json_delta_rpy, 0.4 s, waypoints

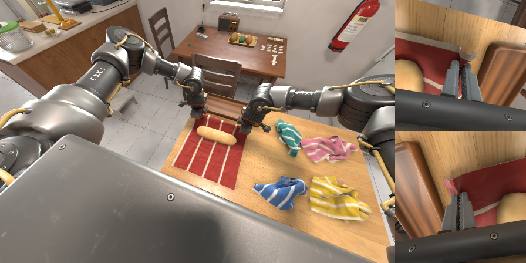R 582 -58 901, 33 0 -94, -94 0 -33, 2. L 581 192 901, 33 0 -94, 94 0 33, 7. Base. Camera 115 25 1496, 50 20 -84, 37 -93 0

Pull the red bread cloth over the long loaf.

{"right": {"position": {"x": -50.1, "y": -0.3, "z": 26.1}, "rotation": {"roll": 0.0, "pitch": -20.8, "yaw": -0.1}, "grip": 0.00}, "left": {"position": {"x": -50.1, "y": -0.2, "z": 26.3}, "rotation": {"roll": 0.0, "pitch": -20.6, "yaw": -0.1}, "grip": 0.04}}
